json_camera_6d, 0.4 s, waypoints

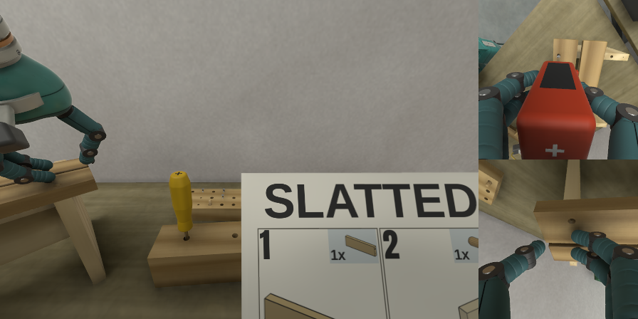R -256 4 249, -25 61 75, -76 36 -55, 30, tips 0 -24 146, 12 23 146, -12 22 147. L -430 -58 11, 0 94 35, -71 -25 66, 35, tips 0 25 144, 12 -27 146, -12 -27 146. Base. Head 0 22. Camera 1069, 0 -93 -37
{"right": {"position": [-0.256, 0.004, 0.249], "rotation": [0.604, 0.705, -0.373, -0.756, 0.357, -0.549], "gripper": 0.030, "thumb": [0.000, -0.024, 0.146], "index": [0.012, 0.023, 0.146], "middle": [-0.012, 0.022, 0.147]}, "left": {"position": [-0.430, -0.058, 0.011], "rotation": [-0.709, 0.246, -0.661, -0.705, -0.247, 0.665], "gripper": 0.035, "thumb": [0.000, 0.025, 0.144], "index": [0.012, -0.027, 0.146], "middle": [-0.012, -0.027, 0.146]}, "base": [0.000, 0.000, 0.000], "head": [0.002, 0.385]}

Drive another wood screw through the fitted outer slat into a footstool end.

{"right": {"position": [-0.256, 0.010, 0.251], "rotation": [0.610, 0.694, -0.381, -0.753, 0.360, -0.550], "gripper": 0.035, "thumb": [0.000, -0.024, 0.146], "index": [0.012, 0.035, 0.150], "middle": [-0.012, 0.023, 0.147]}, "left": {"position": [-0.431, -0.050, 0.014], "rotation": [-0.718, 0.247, -0.651, -0.696, -0.243, 0.675], "gripper": 0.020, "thumb": [0.000, -0.018, 0.119], "index": [0.012, 0.012, 0.128], "middle": [-0.012, 0.013, 0.126]}, "base": [0.000, 0.000, 0.000], "head": [0.003, 0.385]}
